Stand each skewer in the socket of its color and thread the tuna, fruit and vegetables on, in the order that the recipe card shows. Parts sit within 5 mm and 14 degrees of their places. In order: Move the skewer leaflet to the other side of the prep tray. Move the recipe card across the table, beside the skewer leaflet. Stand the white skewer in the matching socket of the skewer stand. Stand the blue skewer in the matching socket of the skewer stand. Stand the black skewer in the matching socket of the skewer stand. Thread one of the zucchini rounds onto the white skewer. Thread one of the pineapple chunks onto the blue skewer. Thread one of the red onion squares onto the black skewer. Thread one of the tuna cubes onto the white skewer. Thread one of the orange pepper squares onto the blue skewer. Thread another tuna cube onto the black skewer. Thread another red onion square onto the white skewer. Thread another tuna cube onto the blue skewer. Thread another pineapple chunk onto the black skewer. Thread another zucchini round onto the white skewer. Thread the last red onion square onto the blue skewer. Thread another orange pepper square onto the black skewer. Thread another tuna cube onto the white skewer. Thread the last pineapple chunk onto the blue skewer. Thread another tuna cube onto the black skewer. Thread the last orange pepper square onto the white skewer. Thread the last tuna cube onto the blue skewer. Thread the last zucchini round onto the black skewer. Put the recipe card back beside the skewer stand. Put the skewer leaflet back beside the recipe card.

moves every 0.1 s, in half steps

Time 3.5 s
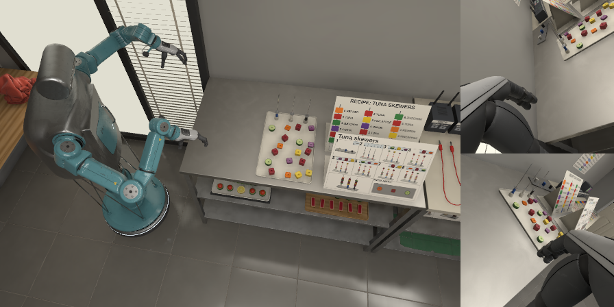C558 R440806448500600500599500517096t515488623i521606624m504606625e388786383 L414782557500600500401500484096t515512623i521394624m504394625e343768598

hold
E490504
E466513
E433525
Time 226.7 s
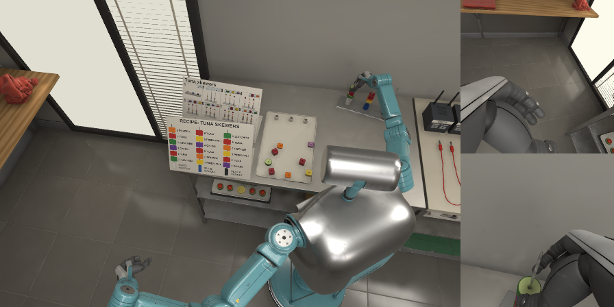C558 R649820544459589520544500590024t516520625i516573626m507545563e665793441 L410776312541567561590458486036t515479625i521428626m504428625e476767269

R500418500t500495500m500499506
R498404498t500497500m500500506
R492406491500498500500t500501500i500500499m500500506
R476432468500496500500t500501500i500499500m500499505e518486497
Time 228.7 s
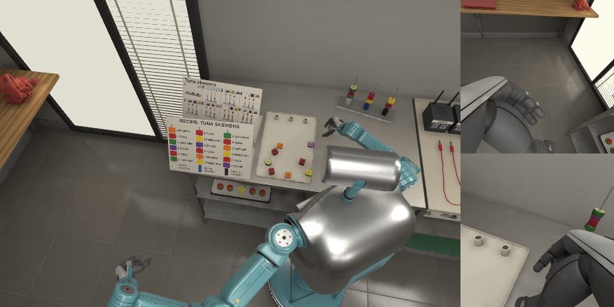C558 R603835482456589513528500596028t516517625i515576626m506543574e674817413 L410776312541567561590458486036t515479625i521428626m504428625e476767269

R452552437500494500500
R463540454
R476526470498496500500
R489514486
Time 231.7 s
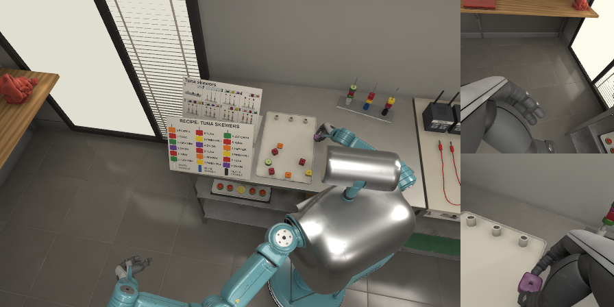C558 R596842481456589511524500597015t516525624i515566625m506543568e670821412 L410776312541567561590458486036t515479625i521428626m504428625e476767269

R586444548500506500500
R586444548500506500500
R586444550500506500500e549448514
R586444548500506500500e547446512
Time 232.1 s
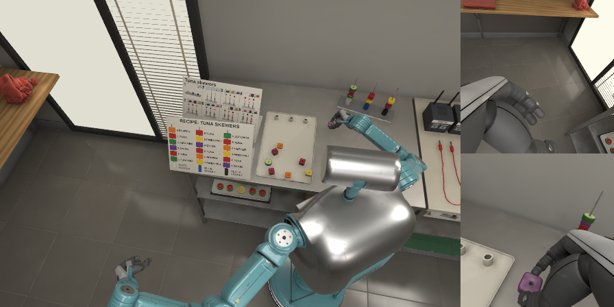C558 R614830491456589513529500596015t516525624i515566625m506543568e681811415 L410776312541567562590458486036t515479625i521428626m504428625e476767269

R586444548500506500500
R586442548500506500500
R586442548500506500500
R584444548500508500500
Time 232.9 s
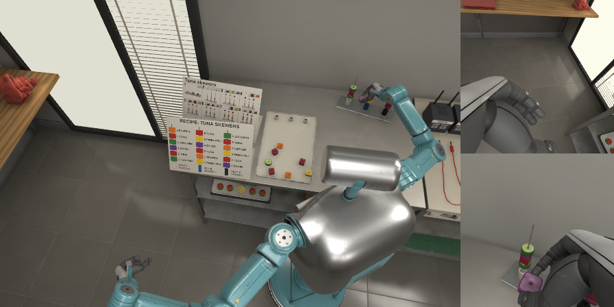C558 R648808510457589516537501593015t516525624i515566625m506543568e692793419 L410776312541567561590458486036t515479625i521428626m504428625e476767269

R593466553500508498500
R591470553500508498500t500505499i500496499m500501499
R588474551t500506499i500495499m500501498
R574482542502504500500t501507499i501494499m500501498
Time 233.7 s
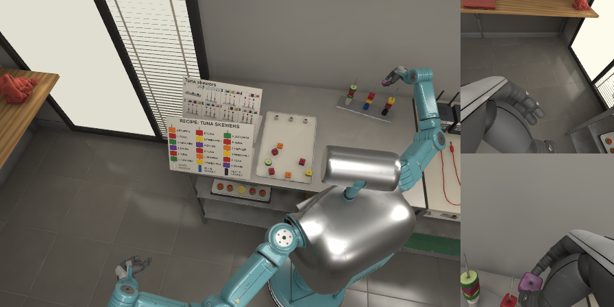C558 R677799527459589519543501590014t516526624i515566625m506544564e689783428 L410776312541567561590458486036t515479625i521428626m504428625e476767269

Rt500503499m500500501
Rm500500502
R496500503i501496500m500500503
R484502515502502502500
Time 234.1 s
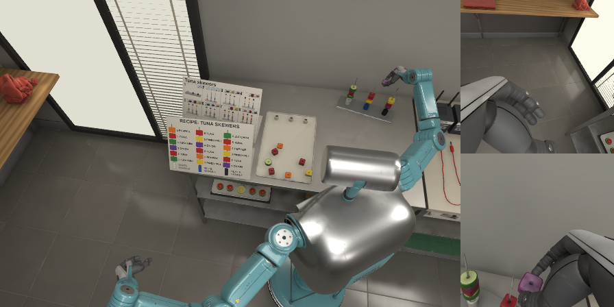C558 R677799527459589519543500590015t516525624i515566625m506544565e689783428 L410776312541567561590458486036t515479625i521428626m504428625e476767269

R473504529502504502500
R469504532
R474504525
R486510513
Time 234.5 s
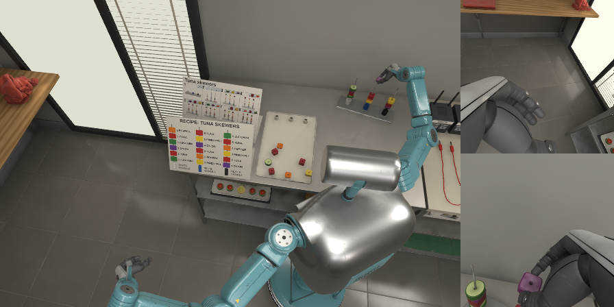C558 R672799532459589521545500590015t516525624i515567626m506544566e683784433 L410776312541567561590458486036t515479625i521428626m504428625e476767269

R496514503
R502520500
R500528500
R498552500
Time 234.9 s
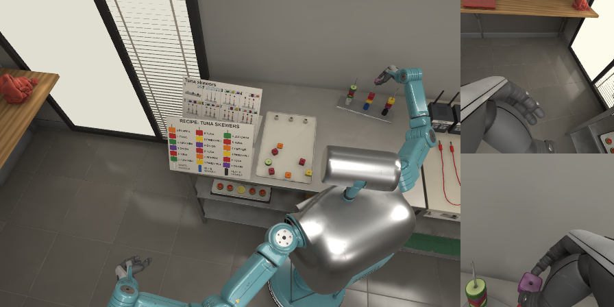C558 R671803533459589521545500589015t516525624i515567626m506544566e683785432 L410776312541567561590458486036t515479625i521428626m504428625e476767269

R500576500
R500588500
R500586500
R500558500
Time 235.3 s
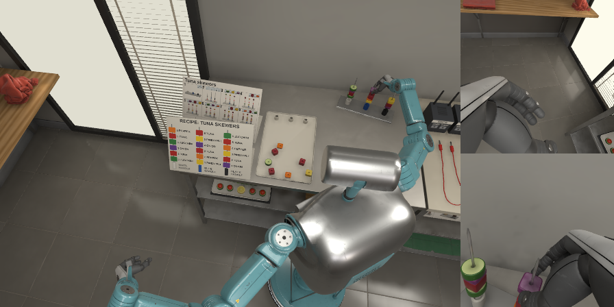C558 R671821533459589521544500590015t516525624i515567626m506544566e682792430 L410776312541567561590458486036t515479625i521428626m504428625e476767269

R500526500
R500506500
hold
hold
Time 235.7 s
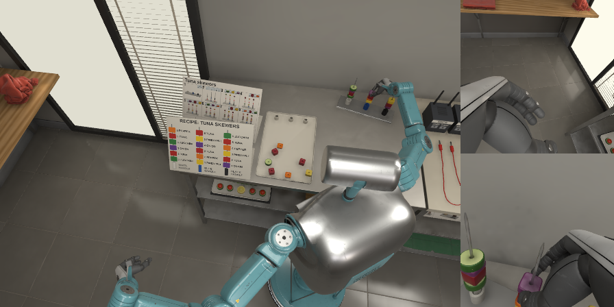C558 R671824533459589521545500590015t516525624i515567626m506544566e682793429 L410776312541567561590458486036t515479625i521428626m504428625e476767269

Rt500502500i500497500
R500498500t500499500i500499500
R500496500i500501500
R500494500t500498500i500502500
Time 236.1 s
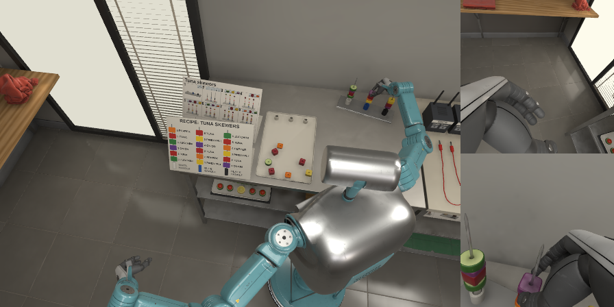C558 R671824533459589521545500590017t516524624i515567626m506544566e682793429 L410776312541567561590458486036t515479625i521428626m504428625e476767269

R500482500t500498500i500503500
R500466500t500497500i500503500
R500436500t500495500i500507499m500500502
R498414500t500499500i500502499m500498504
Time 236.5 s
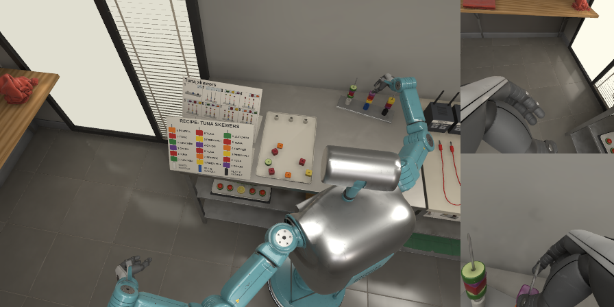C558 R671814533459589521545500589024t515520624i515573625m506544568e683791430 L410776312541567561590458486036t515479625i521428626m504428625e476767269

R494404499500496500500t500497500i500505499m500500505
R485416495500492500500i500503500m500500505
R459456485500482498500t500497500
R432498473500470498500m500500502e506506491
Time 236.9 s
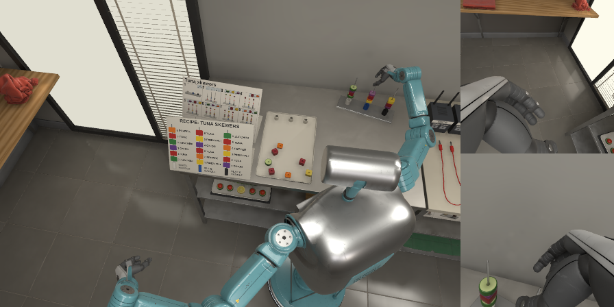C558 R665801531458589517536499593027t515518624i515576625m506544573e683785433 L410776312541567561590458486036t515479625i521428626m504428625e476767269

R415526466500464498500m500500501e507518484
R412532463502462498500
R408536464502460498500
R408536464500460500500
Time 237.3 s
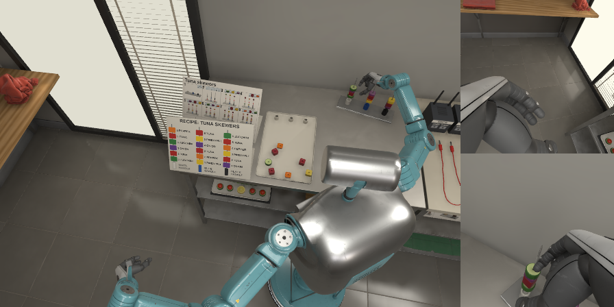C558 R646807523457590506509498600028t515517624i515576625m506544574e683790430 L410776312541567561590458486036t515479625i521428626m504428625e476767269

R408536464500460500500
R410536463502462498500
R408536464502462498500
R408536464500460498500
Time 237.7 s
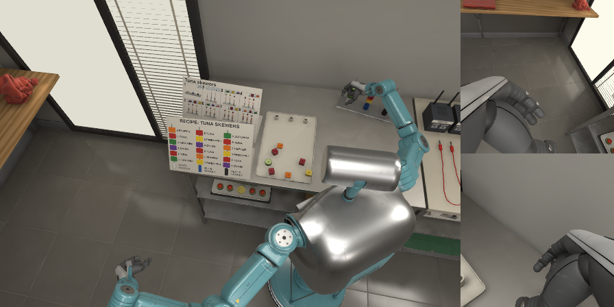C558 R629814516458591496485497599028t515517624i515576625m506544574e680795430 L410776312541567561590458486036t515479625i521428626m504428625e476767269

R408534464500460498500
R408534464500462498500
R408534464502462500500
R408536462502460500500
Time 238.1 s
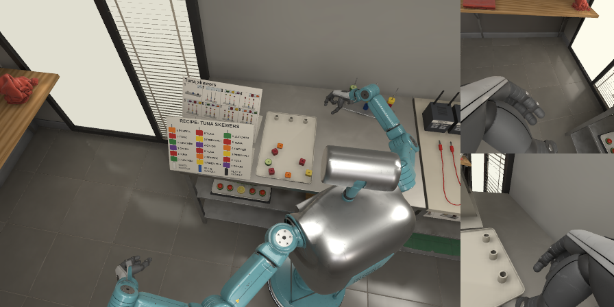C558 R607822506463591484454497589028t515517624i515576625m506544574e672800433 L410776312541567561590458486036t515479625i521428626m504428625e476767269

R408534462502460498500
R406534464500462498500
R406534464500462498500
R408536462502462498500
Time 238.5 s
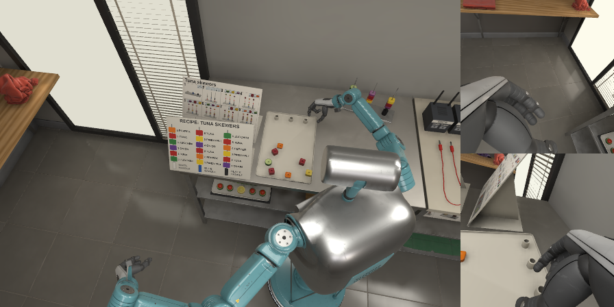C558 R588830498471592474431498572028t515517624i515576625m506544574e660804436 L410776312541567561590458486036t515479625i521428626m504428625e476767269

R408536462502462498500
R408534464502462498500
R406534464502462498500
R408534462500462498500
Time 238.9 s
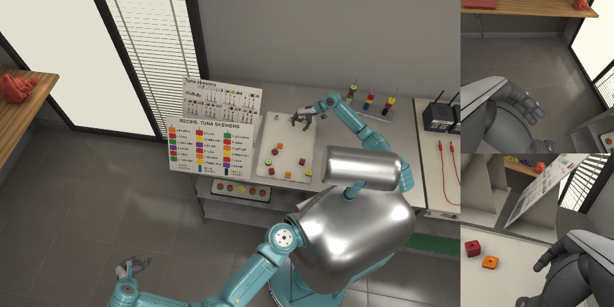C558 R569837490481593468413499550028t515517624i515576625m506544574e646805439 L410776312541567561590458486036t515479625i521428626m504428625e476767269

R410534461500462498500
R417530466502466500500
R437524475502474500500
R460516483502484498500
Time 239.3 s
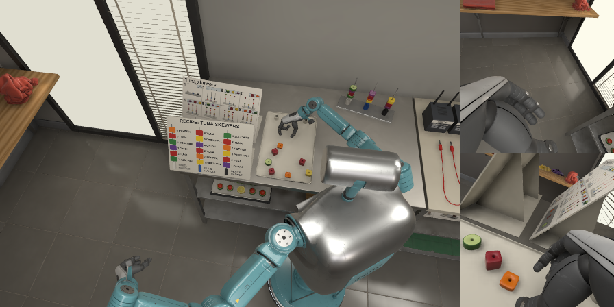C558 R554843484489593465404500529028t515517624i515576625m506544574e629804441 L410776312541567561590458486036t515479625i521428626m504428625e476767269

R482506493
R496502499500498500500
hold
hold
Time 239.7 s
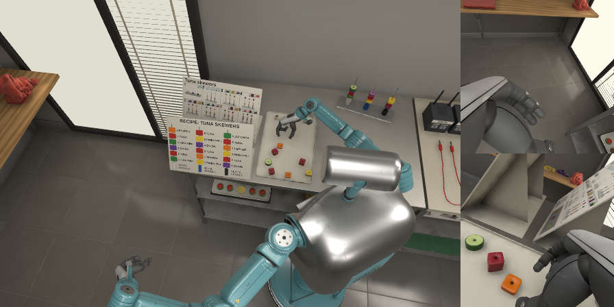C558 R553844483490593465404500527028t515517624i515576625m506544574e627803441 L410776312541567561590458486036t515479625i521428626m504428625e476767269

R487516484500502500500
R475534472
R474544470
R480542479
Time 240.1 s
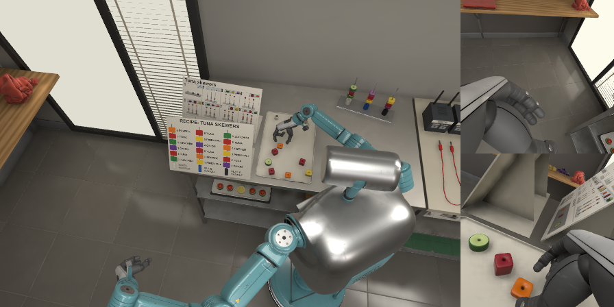C558 R548850478490593465404500528028t515517624i515576625m506544574e625806439 L410776312541567561590458486036t515479625i521428626m504428625e476767269

R490534488502502500500
R497526494t500503500i500498500
R500518500t500508500i500492500
R500514500t500512500i500488500
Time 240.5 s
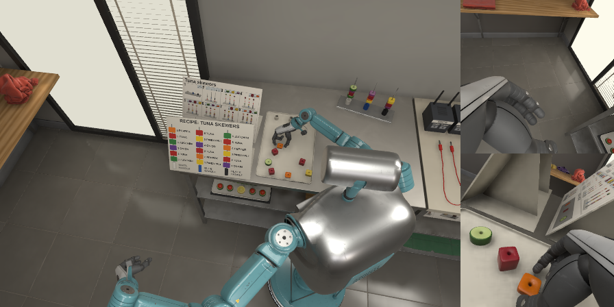C558 R547856477490593466404500529021t515522624i515571625m506544574e624808437 L410776312541567561590458486036t515479625i521428626m504428625e476767269

Rt500501500i500499500
R500502500t500504499i500496499m500500499
Rt500508498i501492498m500500497
hold
Rt500506499i500494499m500500497
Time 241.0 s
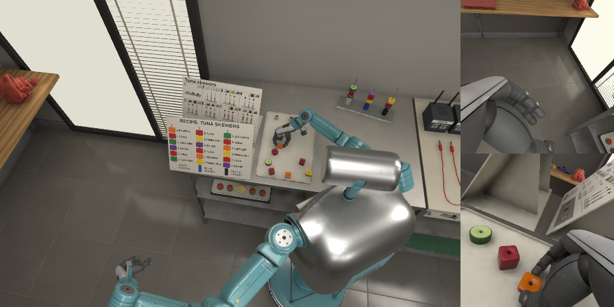C558 R547856477490593466404500529014t515526624i516567625m506544572e624809437 L410776312541567561590458486036t515479625i521428626m504428625e476767269

Rm500500497
Rt501506499i501494499m500500497
R500494500t501507499m500500497
R500480500
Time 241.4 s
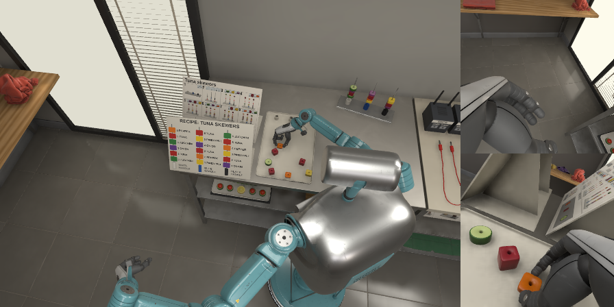C558 R547856477490593466404500529014t515527624i516567625m507544568e624809437 L410776312541567561590458486036t515479625i521428626m504428625e476767269

R506460501t501508498i501493498m500500497
R517442503500504500500i500492498m500500497
R536430508500512500500m500500497
R562428515498522500500i501492498m500501498
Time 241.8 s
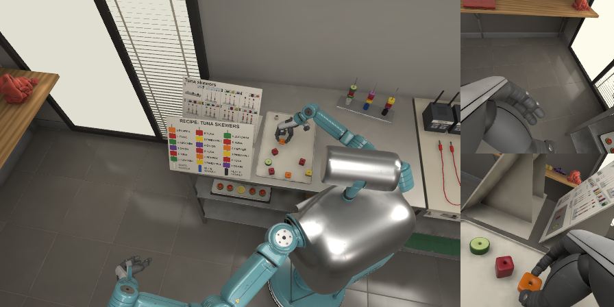C558 R551845478488594467405500533013t516527624i515566625m507544564e630808438 L410776312541567561590458486036t515479625i521428626m504428625e476767269

R581430520498528500500
R585432521498530500500e587490501
R585432519500530500500
R585430519500530500500
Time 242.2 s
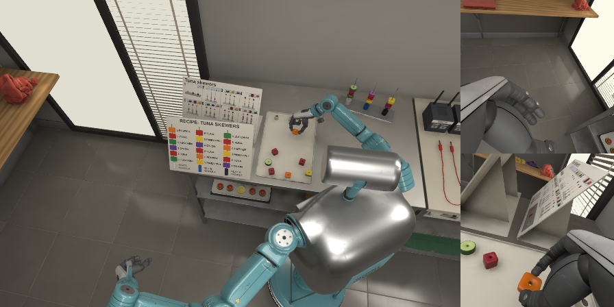C558 R568830482481594470415500552014t516527624i515566625m507545563e648806438 L410776312541567561590458486036t515479625i521428626m504428625e476767269

R585430521498530500500
R585432521498530500500
R585432521498530500500
R585430519500528500500
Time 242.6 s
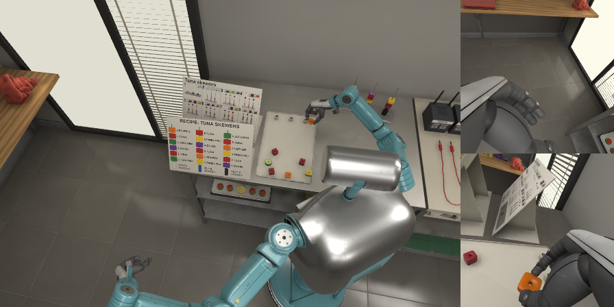C558 R586815487474593475429499570014t516527624i515566625m507545563e662801437 L410776312541567562590458486036t515479625i521428626m504428625e476767269

R583430520500528500500
R583432520500530498500
R585432521498530498500
R585432521498530500500
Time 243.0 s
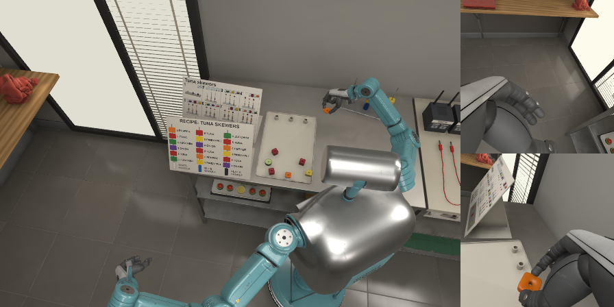C558 R601803491470593480443500582014t516527624i515566625m507545563e673794436 L410776312541567562590458486036t515479625i521428626m504428625e476767269

R585434519500530500500
R587442519500530500500
R589456521500530500500
R592470524500530498500
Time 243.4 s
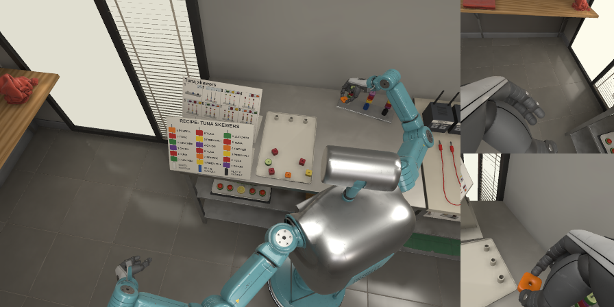C558 R621789496466593488465500594014t516527624i515566625m507545563e683786432 L410776312541567562590458486036t515479625i521428626m504428625e476767269

R596484526500530498500
R600498525500530500500
R604510524500530500500
R606518524500530500500
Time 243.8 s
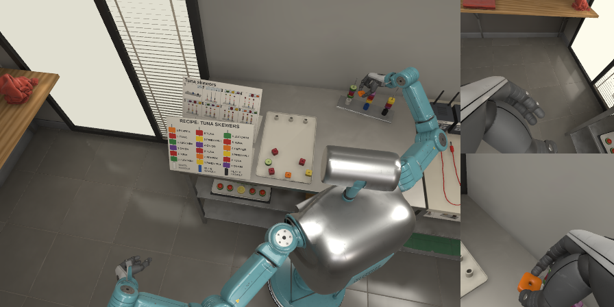C558 R642787501464593495486500599014t516527624i515566625m507545563e691782425 L410776312541567562590458486036t515479625i521428626m504428625e476767269

R604520524500530498500
R604522526500530498500t500508499m500500499
R604522526500532498500
R604522524500532498500
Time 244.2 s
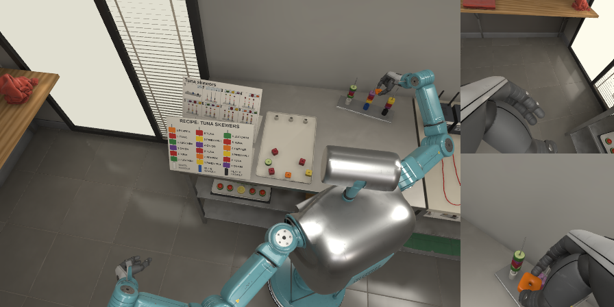C558 R664792507464593503509500600014t515527624i515566625m507545563e695783420 L410776312541567562590458486036t515479625i521428626m504428625e476767269

R604522526500530500500
R604522526500530500500
R602522524500530498500
R598520523500530498500
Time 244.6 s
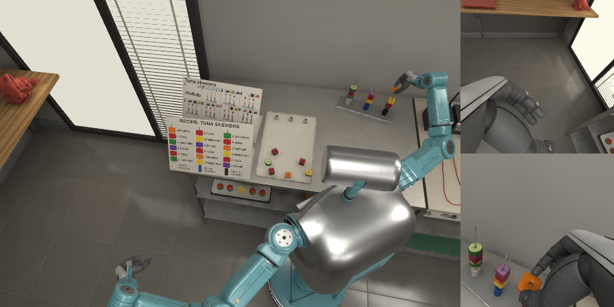C558 R686796513465593511530501595013t515527624i515566625m507545562e696783419 L410776312541567561590458486036t515479625i521428626m504428625e476767269

R581518520500524498500
R556514516500518498500
R532506510
hold
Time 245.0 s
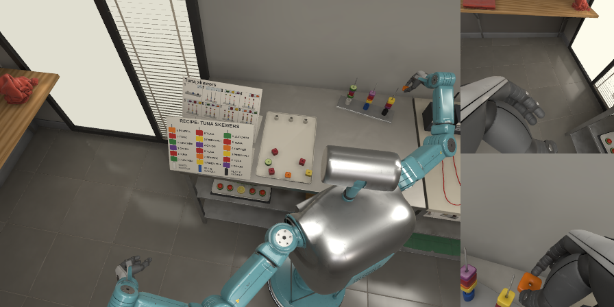C558 R699799516467593514542501591013t515527624i515566625m507545562e696781420 L410776312541567561590458486036t515479625i521428626m504428625e476767269

R502500500502502500500
hold
hold
R485502517500502498500
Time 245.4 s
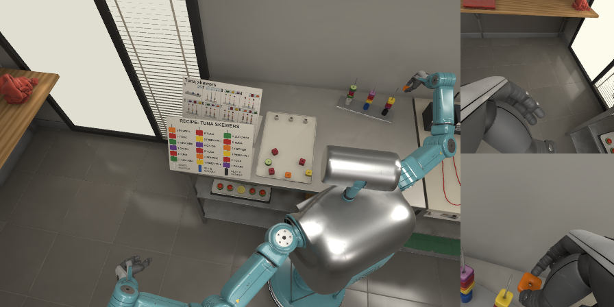C558 R700799516467593516543500590013t515527624i515566625m507545562e696782420 L410776312541567561590458486036t515479625i521428626m504428625e476767269

R469506532
R469506532500502498500
R478506524
R488510512
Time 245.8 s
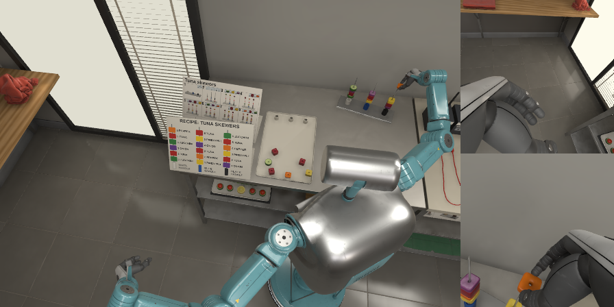C558 R694800522469594516544500590013t515527624i515566625m507545562e693780424 L410776312541567561590458486036t515479625i521428626m504428625e476767269

R496514503
R500520500
R500526500
R500550500
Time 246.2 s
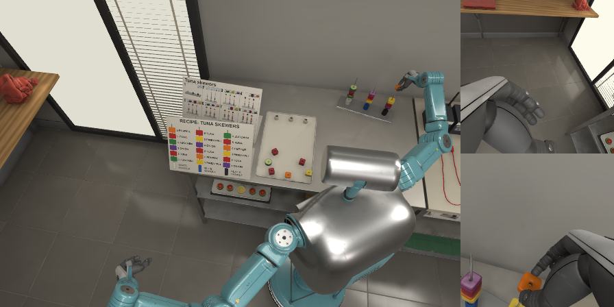C558 R694803522468594516544500590013t515527624i515566625m507545562e693782424 L410776312541567561590458486036t515479625i521428626m504428625e476767269

R500574500
R500588500
R500582500
R500556500
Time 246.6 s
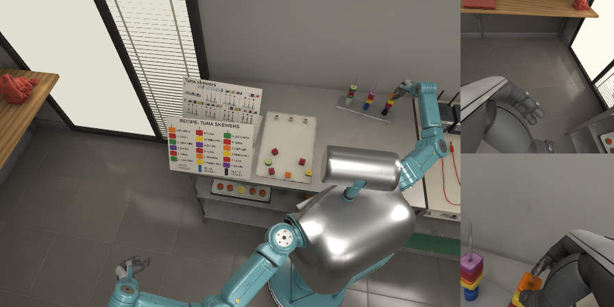C558 R694821522468594516544500590013t515527624i515566625m507545562e692789421 L410776312541567561590458486036t515479625i521428626m504428625e476767269

R500526500500502500500
hold
hold
hold
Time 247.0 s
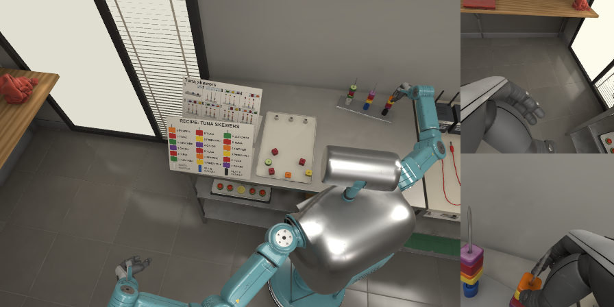C558 R694824522468594516545500589013t515527624i515566625m507545562e691791421 L410776312541567561590458486036t515479625i521428626m504428625e476767269

Rt500504499i500496499
R500498500t499500500i500499500
Rt500499500i500501500
R500496500t500498500i500502500
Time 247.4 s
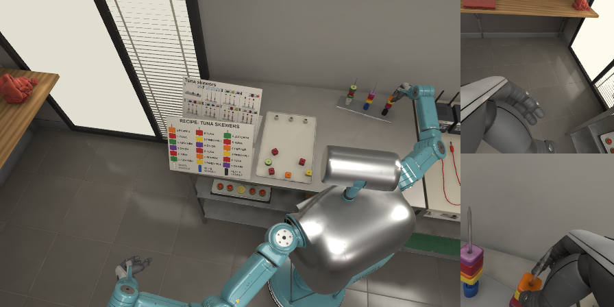C558 R694824522468594516545500589016t515526624i515568625m507545562e691791421 L410776312541567561590458486036t515479625i521428626m504428625e476767269

R500484500t500498500i500502500
R500466500t500497500i500503500
R500438502t500494500i500505500m500499504
R500416502500498500500i500505500m500499506
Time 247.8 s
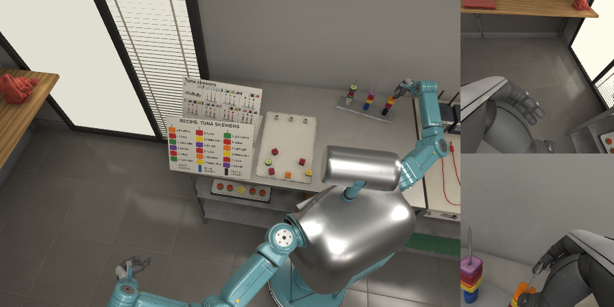C558 R694814522468594516545500589022t515521624i515572625m507544564e692788422 L410776312541567561590458486036t515479625i521428626m504428625e476767269

R496404501m500500507
R487410494500494500500m500500506
R462446478498484502500t500499500i500501500m500500506
R434486463498474502500
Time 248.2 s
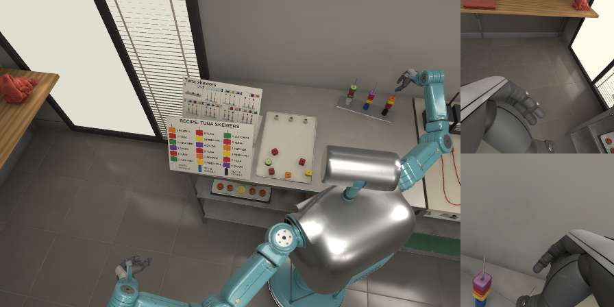C558 R688800519467593513538501593025t515519624i515575625m507544573e693781423 L410776312541567561590458486036t515479625i521428626m504428625e476767269

R419512454498468502500
R412522449499466504500
R407526447499464504500
R407526447499464504500
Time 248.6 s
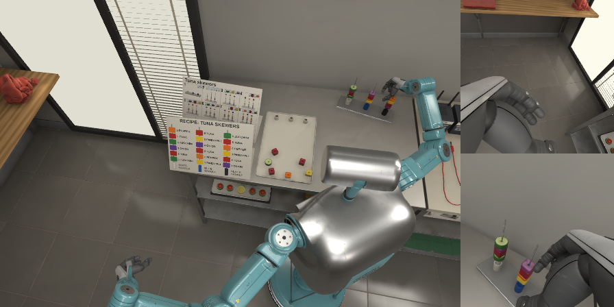C558 R669804509463593504514501599026t515519624i515575625m507544574e694789418 L410776312541567561590458486036t515479625i521428626m504428625e476767269

R407526447499464504500e497532482
R407524447499464504500
R405526448498462502500
R405528448499462504500
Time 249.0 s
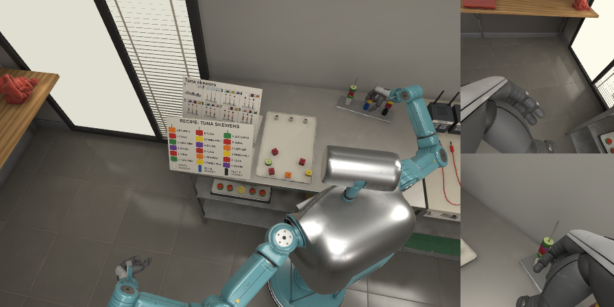C558 R650809497462592494488502599026t515519624i515575625m507544574e693795415 L410776312541567561590458486036t515479625i521428626m504428625e476767269

R407530447499464504500
R410532449499464504500
R410534449499464504500
R410536451499464504500
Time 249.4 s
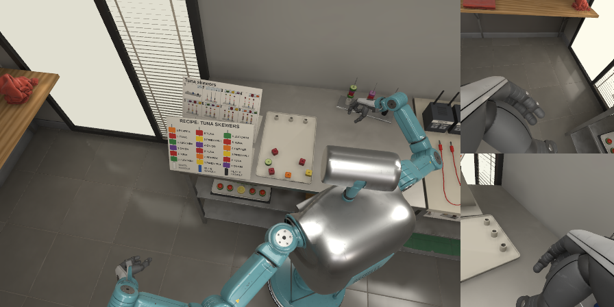C558 R631816486463591483462502593026t515519624i515575625m507544574e690801414 L410776312541567561590458486036t515479625i521428626m504428625e476767269

R410540451499464504500
R412542453498464502500
R412544451498464502500
R412544453499466504500
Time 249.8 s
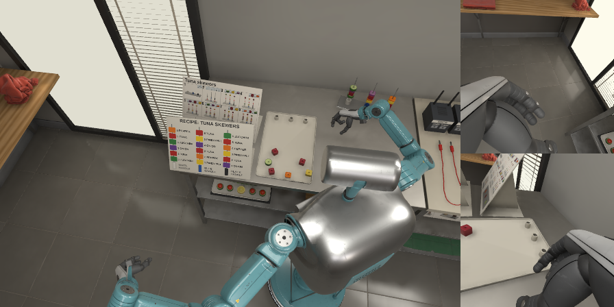C558 R614824477467591474442502582026t515519624i515575625m507544574e685806416 L410776312541567561590458486036t515479625i521428626m504428625e476767269

R412544453499466504500
R412546451499464504500
R412546451499464504500
R412544453498466502500
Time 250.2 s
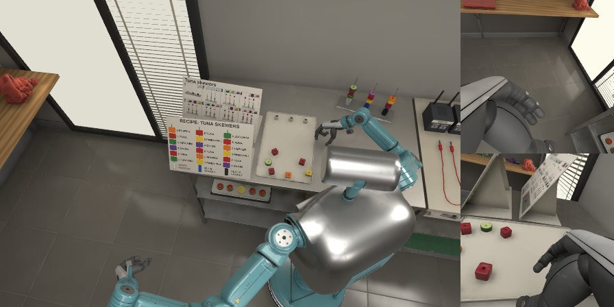C558 R594834465473590464421501562026t515519624i515575625m507544574e676812419 L410776312541567561590458486036t515479625i521428626m504428625e476767269

R417542454498466502500
R423538457498468502500
R441528468500478502500
R464518480500486502500
